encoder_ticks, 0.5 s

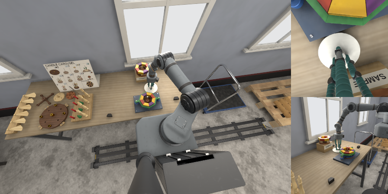R joints 46 -61 80 71 -8 34 163, 585 5 32, -1 0 -100, -41 91 0, 34. Torso joints 903. Base. Camera 4 159 938, 46 -7 -89, -16 -99 0
2567,1351,2962,2853,1952,2434,3898,34,903,0,0,2048

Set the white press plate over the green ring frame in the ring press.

2606,1293,2797,2975,1940,2485,3751,27,904,0,0,2048
